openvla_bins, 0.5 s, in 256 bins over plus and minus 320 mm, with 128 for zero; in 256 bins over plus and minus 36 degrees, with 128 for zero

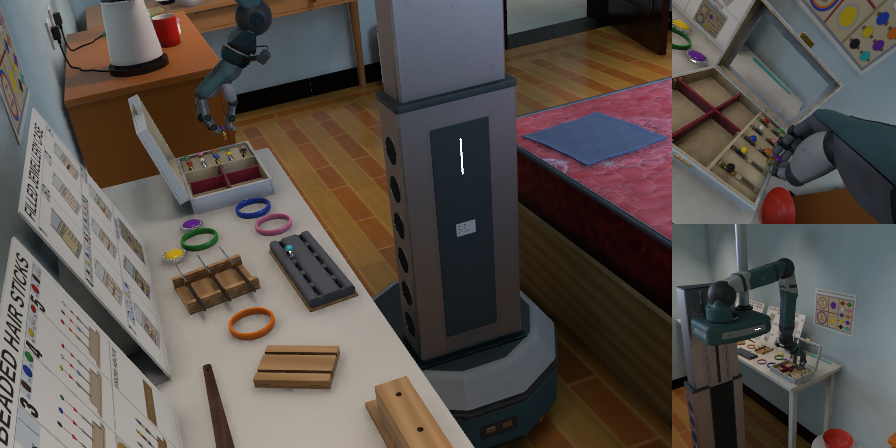R -243 -210 1574, 14 87 48, -95 26 -20, 8, tips 15 36 124, 24 59 126, 7 58 125. Base. Camera 615, -14 -87 -47

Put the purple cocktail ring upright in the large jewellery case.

130 138 131 128 127 127 0 128 129 128 128 127 128 128 127 128 128 128 128
